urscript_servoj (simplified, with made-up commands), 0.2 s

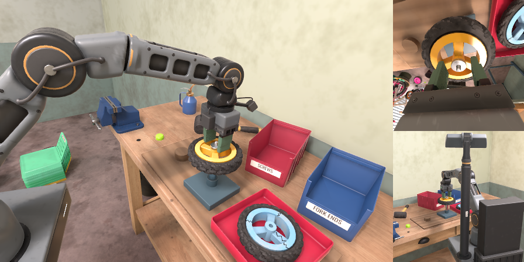R joints -8 37 67 0 76 -10, 608 81 190, 0 0 -100, 32 -95 0, 49. Torso joints 513. Camera 390 -392 519, 27 82 -50, 96 -29 5
servoj([-0.1459, 0.6504, 1.1643, 0.0032, 1.3228, -0.1831])
rq_move(122)
set_torso([0.513])

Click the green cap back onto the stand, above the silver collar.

servoj([-0.1474, 0.6401, 1.1283, 0.0032, 1.3701, -0.1813])
